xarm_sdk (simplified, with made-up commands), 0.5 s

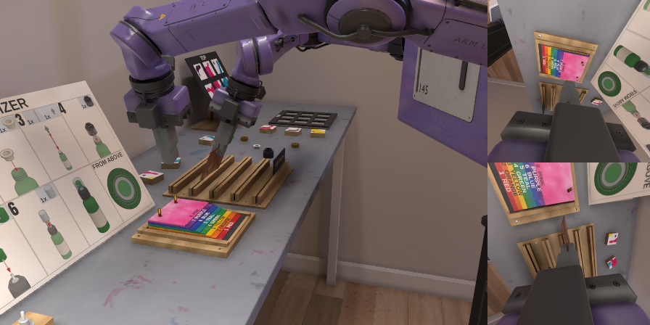R 498 -208 982, 36 -5 -93, 85 -40 35, 1. L 594 -35 1028, -13 -27 -96, 91 -42 0, 0. Base. Camera 553 752 1273, -11 -94 -32, -99 11 -1
right.set_servo_cartesian([498.0, -207.6, 981.6, 159.3, -5.5, 67.0])
right.set_gripper_position(11)
left.set_servo_cartesian([594.1, -35.2, 1028.4, -179.8, 17.2, 65.0])
left.set_gripper_position(0)
base.move(0.0, 0.0, 0.0)

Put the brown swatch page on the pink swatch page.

right.set_servo_cartesian([539.1, -156.8, 976.2, 134.4, -5.3, 70.0])
right.set_gripper_position(0)
left.set_servo_cartesian([594.0, -35.2, 1028.3, -179.8, 17.2, 65.0])
